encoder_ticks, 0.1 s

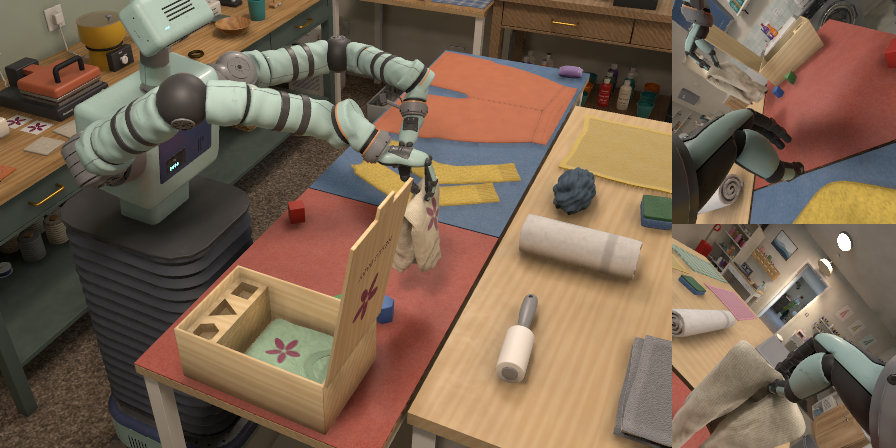R joints 136 34 -123 78 84 -41 96, 682 -12 261, 37 6 -93, 92 13 38, 2, tips 12 25 105, 18 39 105, 4 40 106. L joints 59 78 -42 95 138 -76 -25, 520 276 122, 3 -8 -100, -34 94 -9, 31, tips 13 -18 104, 18 -61 105, 3 -61 105. Torso joints 219. Base. Camera 1076 -1083 1004, -39 71 -58, 89 46 -3
3590,2436,648,2932,3006,1582,3138,2,12,25,105,18,39,105,4,40,106,2723,2932,1570,3125,3613,1188,1763,31,13,-18,104,18,-61,105,3,-61,105,219,0,0,2048

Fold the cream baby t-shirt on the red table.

3553,2387,651,2874,2969,1588,3164,0,15,52,94,15,23,96,4,30,100,2723,2931,1570,3123,3614,1187,1762,31,13,-18,104,18,-61,105,3,-61,105,219,0,0,2048
